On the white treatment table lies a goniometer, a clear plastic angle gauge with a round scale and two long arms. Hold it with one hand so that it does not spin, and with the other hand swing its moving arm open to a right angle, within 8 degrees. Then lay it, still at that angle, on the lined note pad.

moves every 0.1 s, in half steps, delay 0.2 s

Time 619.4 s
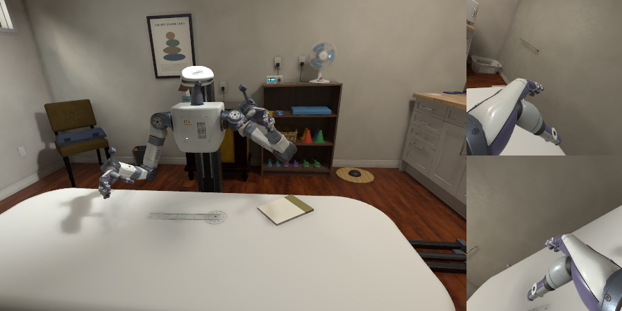C522 R373620478586521454456486411096t515488623i521606624m504606625r487607622l472604602e359659590 L515555463457530415415518549096t515512623i521394624m504394625r487393622l472396602e562610539

hold
R500494500 L500494500
R500480500e500482500 L500482500e500482500
R500464500e500464500 L500464500e500464500
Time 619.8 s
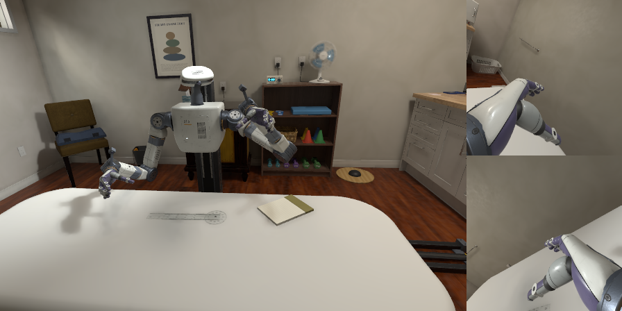C522 R373620478586520454456486411096t515488623i521606624m504606625r487607622l472604602e359659590 L515555463457530415415518549096t515512623i521394624m504394625r487393622l472396602e562610539

R500452500e498454499 L499452502e499454497
R500450500e497456497 L499448502e498452495
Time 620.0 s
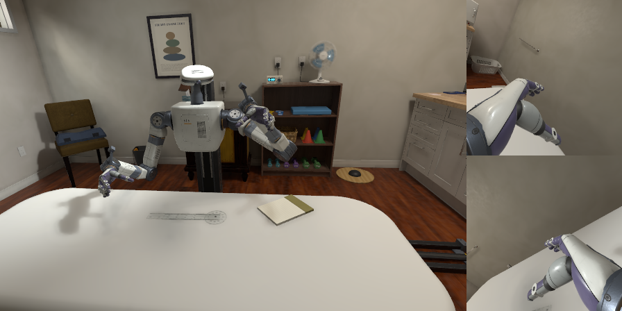C522 R373617478586520454456486411096t515488623i521606624m504606625r487607622l472604602e358657590 L515552463457530415415518549096t515512623i521394624m504394625r487393622l472396602e561609538

R500454500e499458497 L500454500e499454497
R500462500e501460503 L501462498e501462503
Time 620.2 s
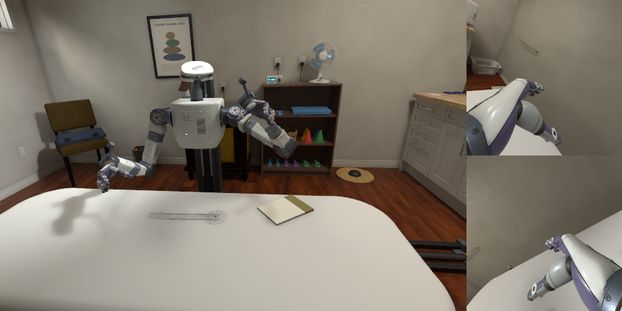C522 R373612478586520454456485411096t515488623i521606624m504606625r487607622l472604602e358652590 L515547464457530415415518549096t515512623i521394624m504394625r487393622l472396602e561604538

R500476500e504464506 L500476500e502472510
hold
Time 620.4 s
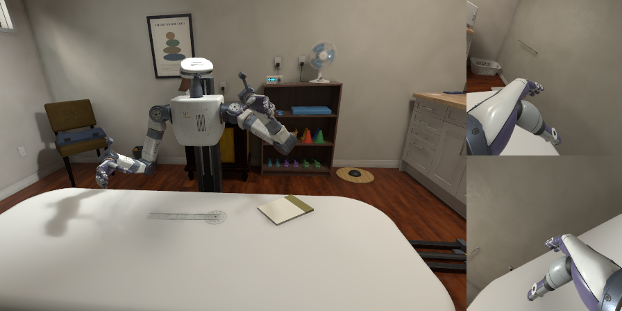C522 R373607478586521454456485411096t515488623i521606624m504606625r487607622l472604602e358648590 L515542463457530415415518549096t515512623i521394624m504394625r487393622l472396602e561598537

L500500500
hold
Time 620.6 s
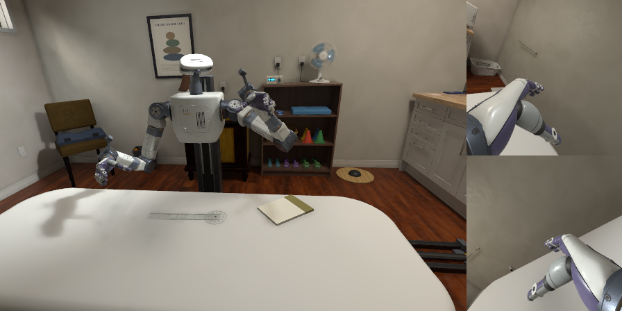C522 R373605478586521454456485411096t515488623i521606624m504606625r487607622l472604602e358644590 L515540464457530415415518549096t515512623i521394624m504394625r487393622l472396602e561595538

R500498500
hold
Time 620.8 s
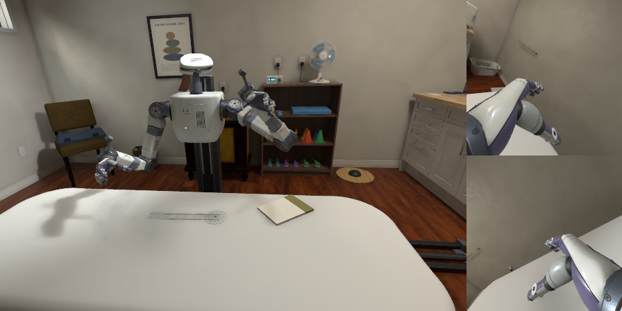C522 R373605478586521454456486411096t515488623i521606624m504606625r487607622l472604602e359643590 L515540463457530415415518549096t515512623i521394624m504394625r487393622l472396602e562595539

B500503501
B500512506
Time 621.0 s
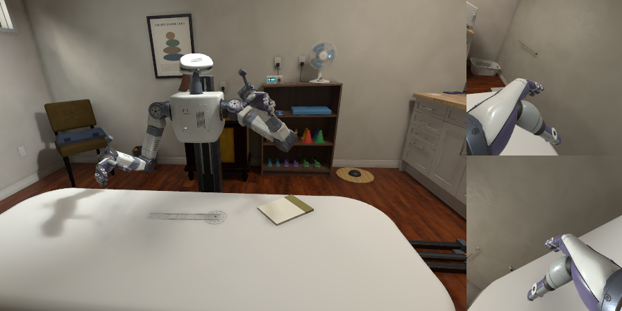C522 R373605478586520454456486411096t515488623i521606624m504606625r487607622l472604602e359643590 L515540463457530415415518549096t515512623i521394624m504394625r487393622l472396602e562595539

B500525512
B500539519
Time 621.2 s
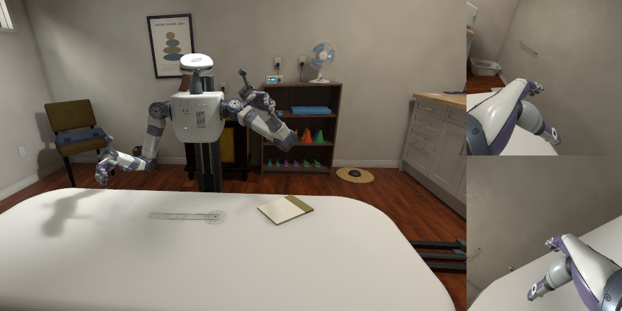C522 R374605478587520454456486411096t515488623i521606624m504606625r487607622l472604602e359643590 L515540464458530415415518549096t515512623i521394624m504394625r487393622l472396602e562595539

B501550524
B503558527
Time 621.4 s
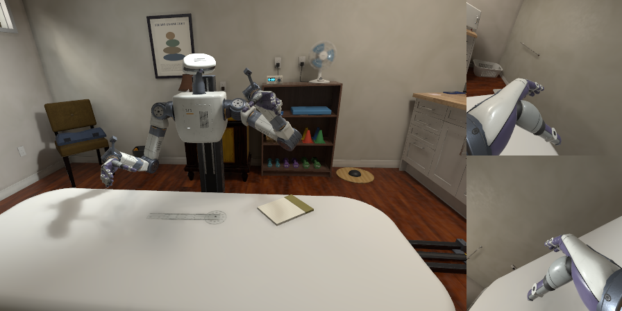C522 R383605475588520456458486410096t515488623i521606624m504606625r487607622l472604602e364643588 L525540464460530414413518547096t515512623i521394624m504394625r487393622l472396602e568595540

B504561528
B504559528
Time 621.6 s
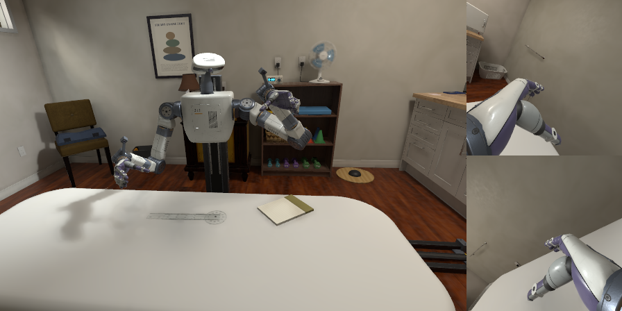C522 R401605471589520460462485409096t515488623i521606624m504606625r487607622l472604602e375643584 L543540466463530412412518543096t515512623i521394624m504394625r487393622l472396602e581595543

B505555527
B506548523
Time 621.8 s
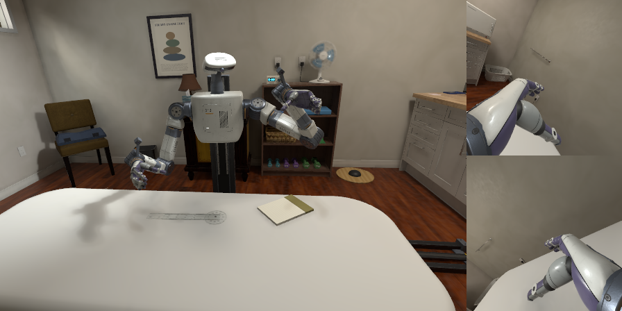C522 R420605467591521464466486407096t515488623i521606624m504606625r487607622l472604602e390643579 L563540467467530411410518540096t515512623i521394624m504394625r487393622l472396602e597595546

B506537518
B504524512
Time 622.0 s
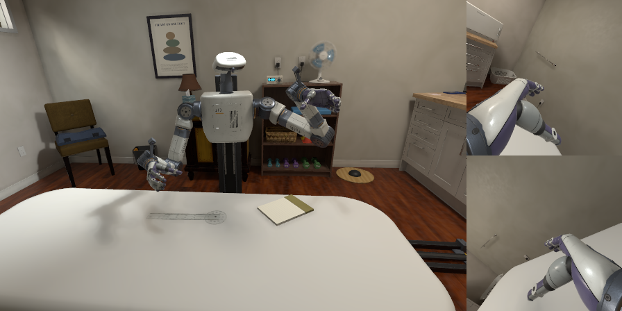C522 R438605464592521467470485406096t515488623i521606624m504606625r487607622l472604602e404643574 L580540470470530409408518536096t515512623i521394624m504394625r487393622l472396602e612595550

B501511506
hold
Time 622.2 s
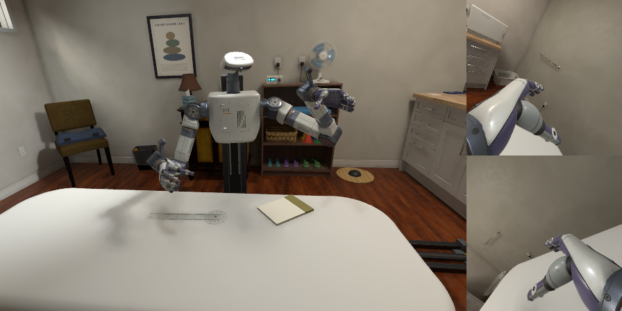C522 R449605461593521469472485405096t515488623i521606624m504606625r487607622l472604602e414643570 L592540471472530409407517534096t515512623i521394624m504394625r487393622l472396602e622595553

hold
hold
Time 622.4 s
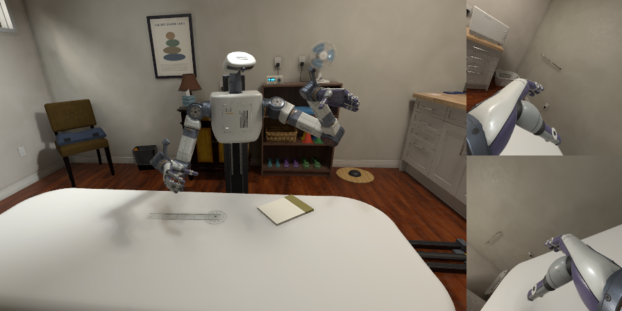C522 R452605461593521470473485405096t515488623i521606624m504606625r487607622l472604602e417643569 L594540472473530409407518533096t515512623i521394624m504394625r487393622l472396602e626595554

hold
hold
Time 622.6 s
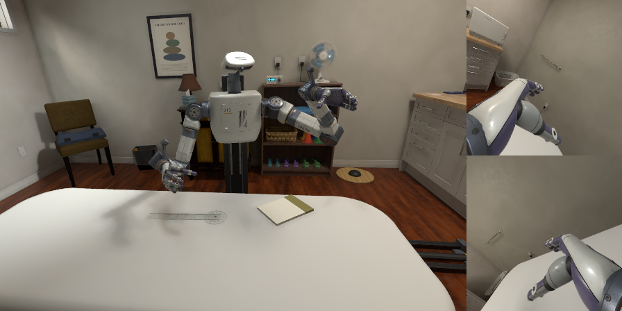C522 R450605461593520470472486405096t515488623i521606624m504606625r487607622l472604602e417643569 L592540472473530409407518533096t515512623i521394624m504394625r487393622l472396602e625595554

hold
hold
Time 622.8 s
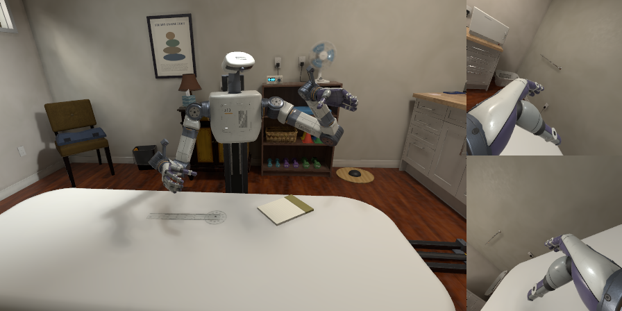C522 R451605461593521470473486405096t515488623i521606624m504606625r487607622l472604602e416643569 L593540472473530409407518533096t515512623i521394624m504394625r487393622l472396602e625595554

hold
hold
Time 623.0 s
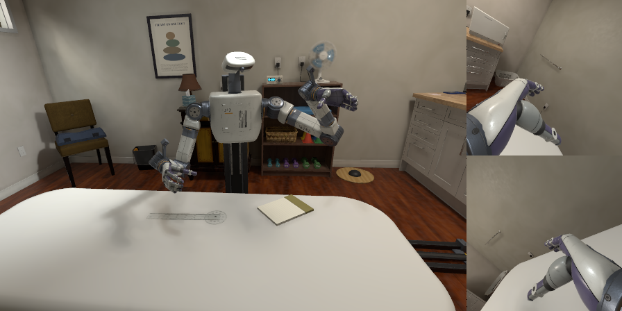C522 R451605461593520470472486405096t515488623i521606624m504606625r487607622l472604602e417643569 L593540472473530409407518533096t515512623i521394624m504394625r487393622l472396602e625595554

hold
E493501
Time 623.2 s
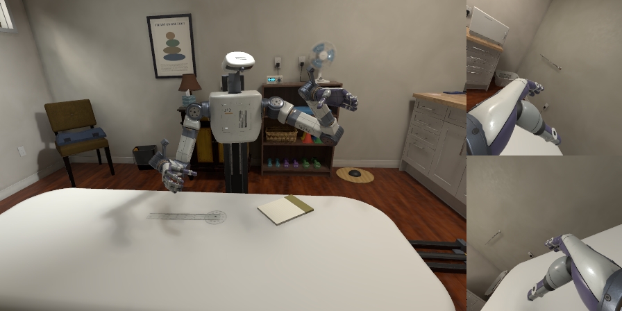C522 R451605461593520470473486405096t515488623i521606624m504606625r487607622l472604602e417643569 L593540472473530409407518533096t515512623i521394624m504394625r487393622l472396602e626595554

E471505
E439510
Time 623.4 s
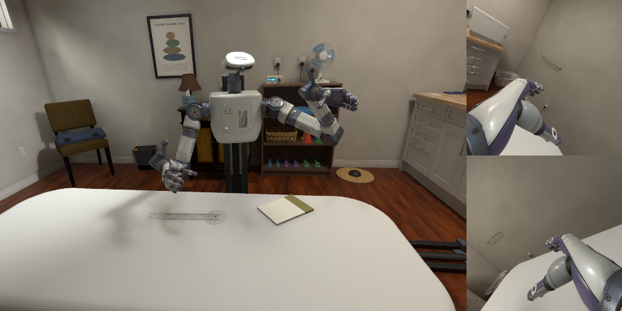C522 R451605461593520470473486405096t515488623i521606624m504606625r487607622l472604602e417643569 L593540472473530409407518533096t515512623i521394624m504394625r487393622l472396602e626595554

E411514
E399515
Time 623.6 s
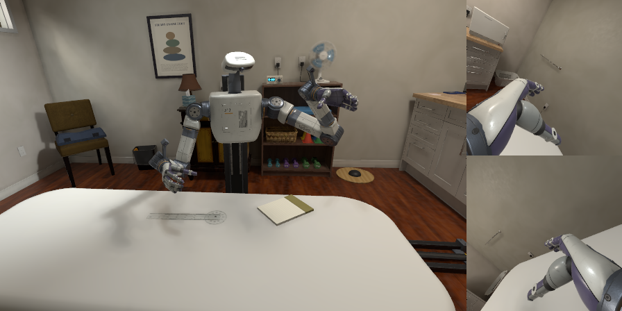C522 R451605461593520470473486405096t515488623i521606624m504606625r487607622l472604602e417643569 L593540472473530409407518533096t515512623i521394624m504394625r487393622l472396602e626595554

E408514
E437510
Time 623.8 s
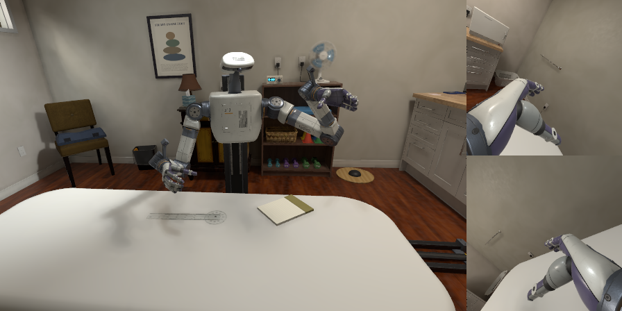C522 R451605461593520470473486405096t515488623i521606624m504606625r487607622l472604602e417643569 L593540472473530409407518533096t515512623i521394624m504394625r487393622l472396602e626595554

hold
hold
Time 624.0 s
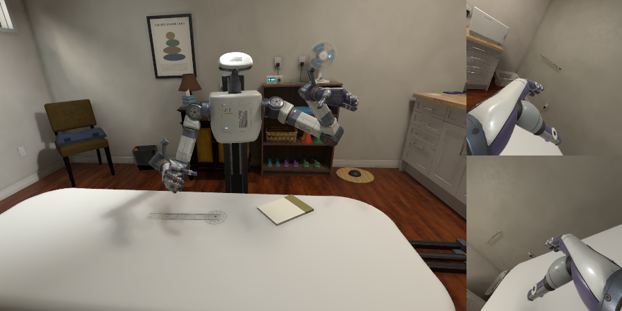C522 R451605461593520470472486405096t515488623i521606624m504606625r487607622l472604602e417643569 L593540472473530409407518533096t515512623i521394624m504394625r487393622l472396602e626595554

hold
hold
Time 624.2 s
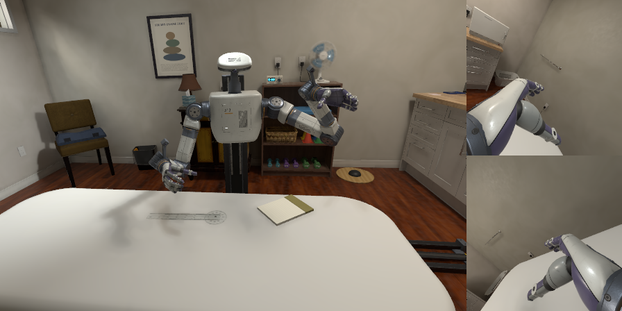C522 R451605461593520470473486405096t515488623i521606624m504606625r487607622l472604602e417643569 L593540472473530409407518533096t515512623i521394624m504394625r487393622l472396602e626595554

hold
hold
hold
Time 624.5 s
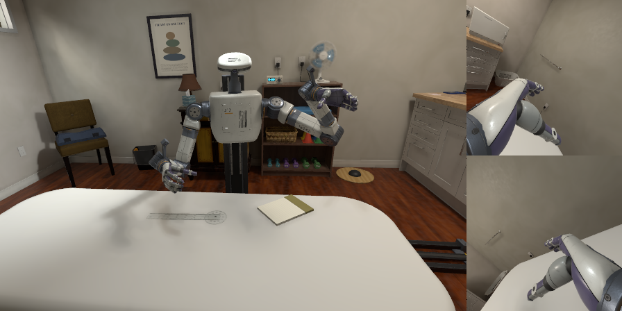C522 R451605461593520470473486405096t515488623i521606624m504606625r487607622l472604602e417643569 L593540472473530409407518533096t515512623i521394624m504394625r487393622l472396602e626595554

Li499500500m500504500
Li498500500m500524497r500516501l500505502
Li496500500m501551480r500543492l502529507
Li495500500m502556456r502563465l506558492
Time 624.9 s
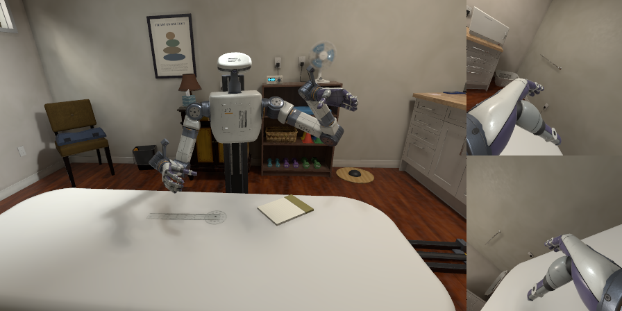C522 R451605461593520470473486405096t515488623i521606624m504606625r487607622l472604602e417643569 L593540472473530409407518533096t515512623i521394624m504396625r487393622l472396602e626595554

Lm502536456r503549448l507559464
Lm501513472r502524457l505535455
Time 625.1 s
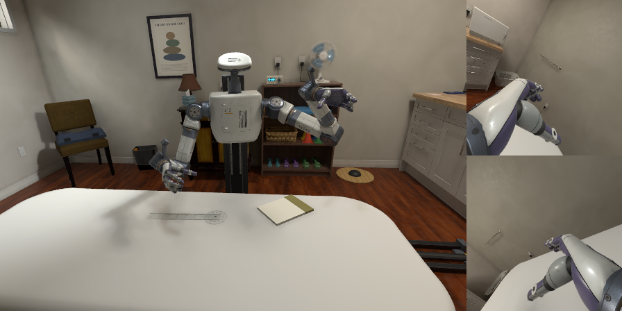C522 R451605461593520470473486405096t515488623i521606624m504606625r487607622l472604602e417643569 L593540472473530409407518533083t515512623i518395624m505432615r487423619l473413608e626595554

Lm501503491r501504479l501509468
Lm500501495l500499486
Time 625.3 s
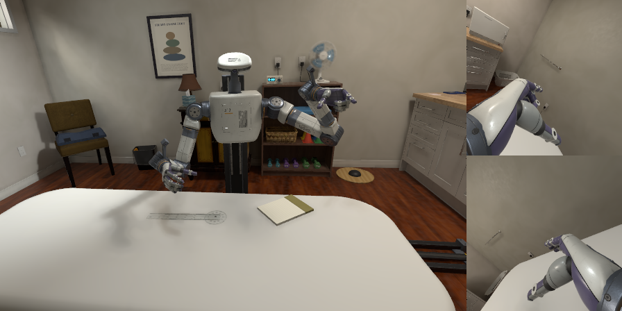C522 R451605461593520470473486405096t515488623i521606624m504606625r487607622l472604602e417643569 L593540472473530409407518533071t515512623i516396624m506455582r490459581l479460584e626595554

Lr500500498
Ri499500500m500496500 Lr500499496l501500496
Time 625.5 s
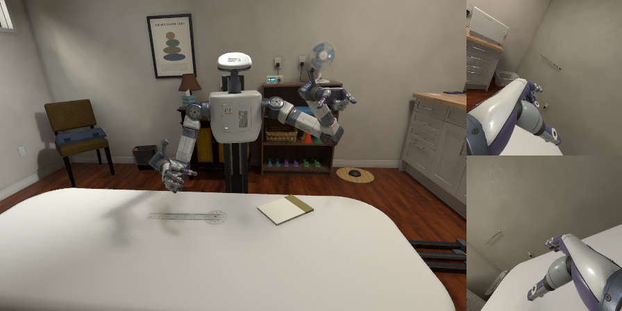C522 R451605461593520470473486405096t515488623i521606624m504606625r487607622l472604602e417643569 L593540472473530409407518533071t515512623i515396624m506457578r490460570l478461565e626595554

Ri497500500m500476497r500484501l500495502 Lr500500498
Ri496500500m501449480r500456492l502471507 Lr500500498
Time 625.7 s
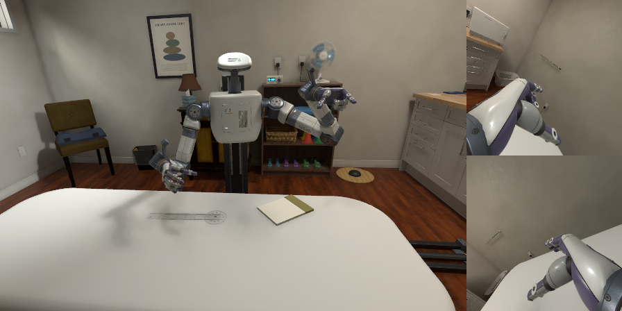C522 R451605461593520470473486405096t515488623i521606624m504606625r487607622l472604602e417643569 L593540472473530409407518533071t515512623i515396624m506457575r490460569l479461561e626595554

Ri495500500m502444456r502437465l506442492 Lr500500499
Rm502464456r503451448l507441464
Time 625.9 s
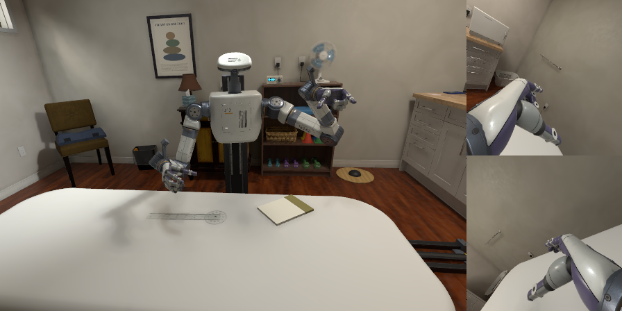C522 R451605461593520470473486405095t515488623i519606624m504592624r487598623l472601604e417643569 L593540472473530409407518533071t515512623i515396624m506457575r490460567l479461560e626595554

Rm501487472r502477456l505465455
Rm501497491r501496479l501491468
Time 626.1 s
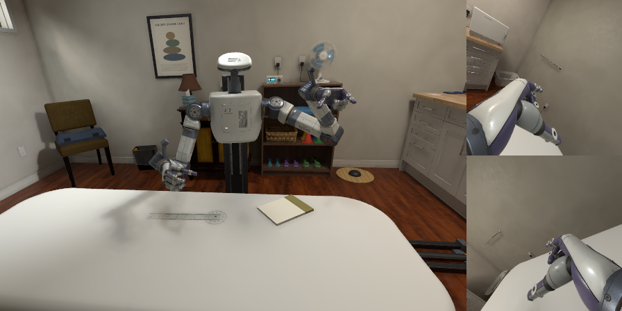C522 R451605461593520470472486405074t515488623i516605624m505549595r488550602l475559605e417643569 L593540472473530409407518533071t515512623i515396624m506457575r490460567l479461560e626595554

Rm500499495l500501486
Rr500500498
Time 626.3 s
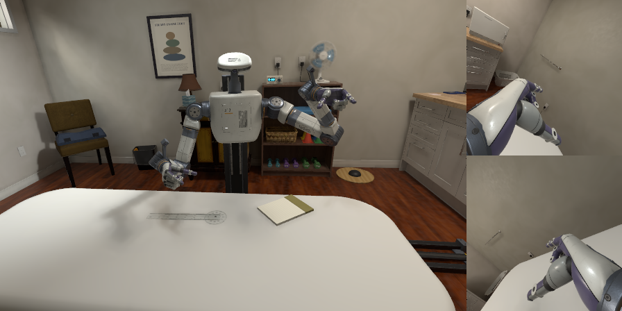C522 R451605461593520470472486405071t515488623i515605624m506544579r490540572l479538569e417643569 L593540472473530409407518533071t515512623i515396624m506457575r490460566l479461560e626595554

Rr500501496l501500496
Rr500500498
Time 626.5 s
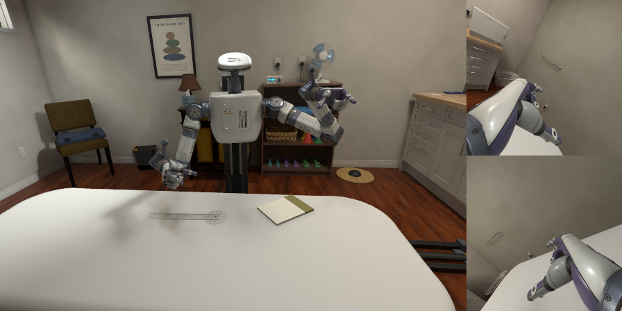C522 R451605461593520470472486405071t515488623i515605624m506543576r490539570l478539563e417643569 L593540472473530409407518533071t515512623i515396624m506457575r490460566l479461560e626595554

Rr500500498
Rr500500499
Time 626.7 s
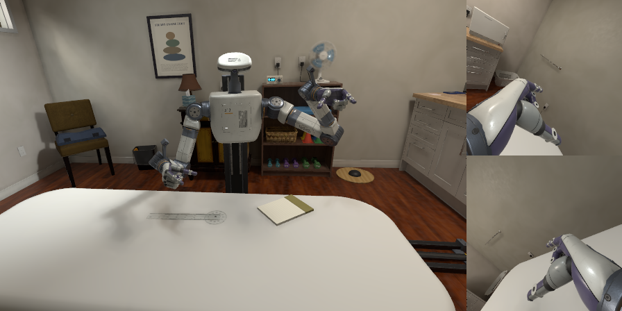C522 R451605461593520470473486405071t515488623i515605624m506544575r490540567l479539560e417643569 L593540472473530409407518533071t515512623i515396624m506457575r490460566l479461560e626595554

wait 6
R494504504500502506500t500508502i500490502 L480516499512508489500t500492501i500508501
R488508505501502512500t500512502 L460532498527518477500t500488501i500512501
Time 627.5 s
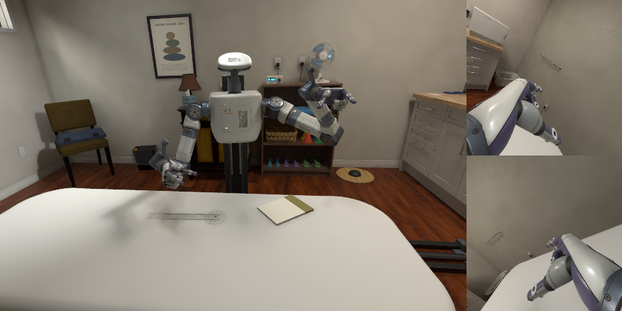C522 R451605461593520470473486405071t515488623i515605624m506544575r490540566l479539560e417643569 L593540472473530409407518533071t515512623i515396624m506457575r490460566l479461560e626595554

R482510507501502514500t500512501i500491501 L446540500535526469500t500486501i500512500
R480512509501504516500t500504500i500495500 L438548499540530464500t500488500
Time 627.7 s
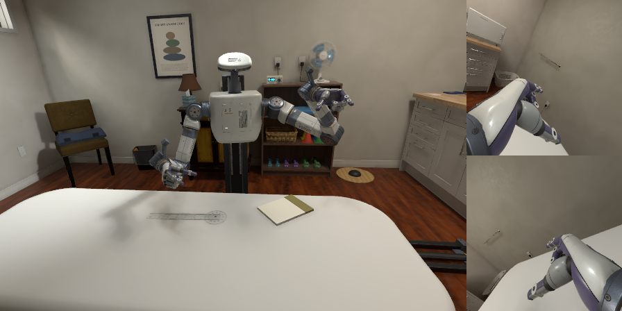C522 R450606461592523469472485405065t515491624i515600625m506544575r490540566l479539560e416643569 L590543472471537412410521538064t515508624i515402626m506457575r490460566l479461560e626594554

R478514511501504520500t500502500i500496500 L434552497538536462500t500494500i500500499
R476516511503504522500t500501500 L434552497536540461500t500496500i500503500
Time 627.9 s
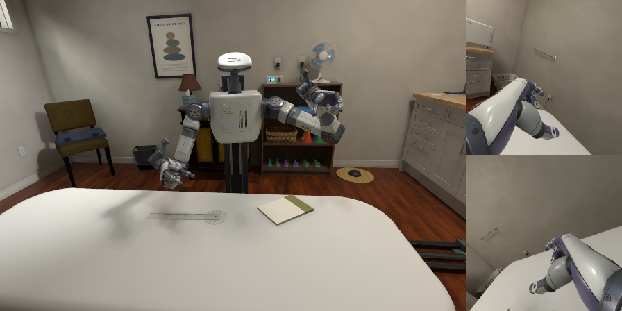C522 R448607462591528469472484405054t515500625i515595626m506544575r490540566l479539560e414643570 L584548472468552421417525550051t515499624i515410626m506457575r490460566l479461560e626592552

R473516513503506524500t500510501i500491501m500500498r500501498l500501498 L432554497534542461500t500491500i500510500m500500498r500500498l500499499
R471518513503506524500t500501500i500497500m500500499r500501500l500501500 L432554495532546463500t500496500i500504500m500500499r500500499l500499500
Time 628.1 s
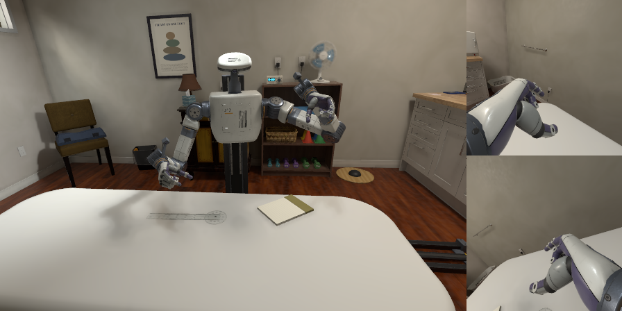C522 R445609463588535467472482406053t515499625i515592625m506544575r490540566l479539560e412642572 L576554472467567434429528564047t515495624i515410625m506457575r490460566l479461560e625589550

R471520515503506524500t500508500i500491500m500500498r500501498l500500499 L432554495530548465500t500501500i500499500
R471518513503504526500t500497499i500505499m500500501r500500501l500500501 L432554497526550465500m500500501r500500501l500500501
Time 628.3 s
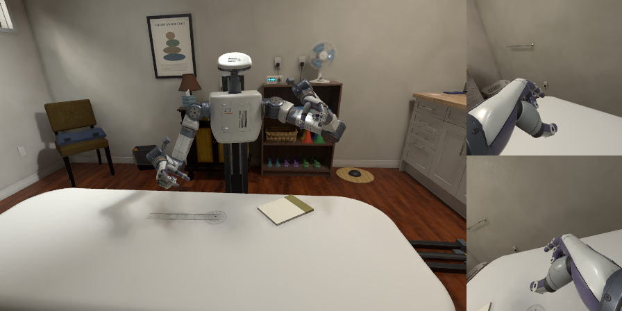C522 R442611465583543466471481406046t515504625i515588626m506544574r490540565l479539559e409641573 L569561472468579448444529578040t515491624i515416625m506456574r490460566l479461559e624588547

R473518513501504526500 L432556497521552467500
R473518513501506524500l500500501 L432556497519554469500
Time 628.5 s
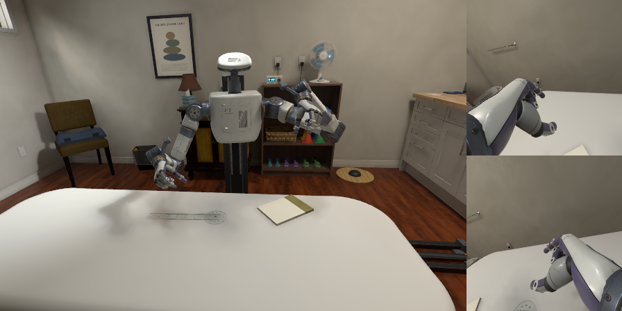C522 R439614466578551465471479407043t515506625i515585626m506544573r490541565l479539559e406640575 L562567472471588462463526589041t515492624i515414625m506457573r490460565l479460559e622587544

R473518513503506524500 L430558499517556471500
R471518513503506526500 L430556499513558473500
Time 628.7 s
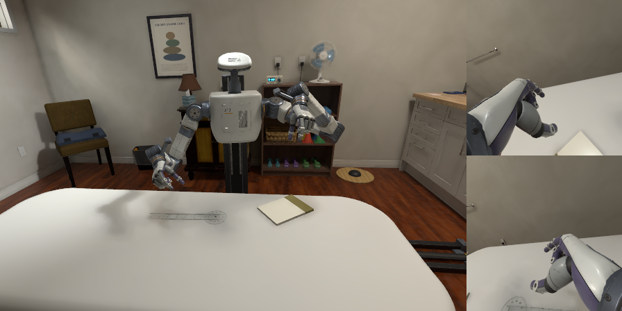C522 R436616467573558464472477407049t515503625i515591625m506544574r490540566l479539559e403639577 L555573473476594475484522596044t515494624i515413625m506457574r490460566l479461560e620587540

R471518513503506526500 L430558499511560472500
R473520513503504526500 L432556499509560474500
